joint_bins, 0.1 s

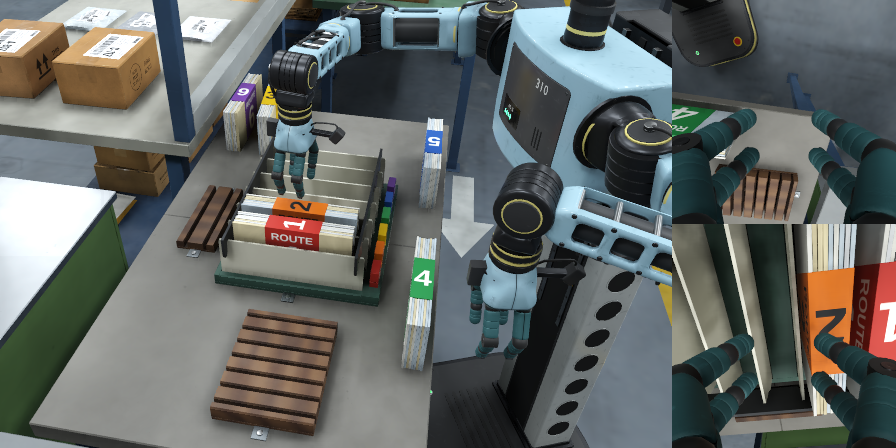R joints 82 35 -80 94 84 -96 -3, 496 -125 136, 0 0 -100, 48 88 0, 47, tips 19 -31 130, 19 32 131, -19 32 131, -19 -31 131. L joints 77 100 -68 138 -82 95 114, 309 343 182, 0 0 -100, 25 97 0, 43, tips 19 30 131, 19 -30 131, -19 -29 131, -19 30 132. Torso joints 735. Base. Camera 653 842 811, -19 -76 -62, -98 22 2

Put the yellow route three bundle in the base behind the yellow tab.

127 141 129 132 129 129 135 109 128 128 128 128 128 128 128 128 128 128 128 128 128 128 128 128 128 128 128 99 128 128 128 128 128 128 128 128 128 128 128 128 128 128 128 128
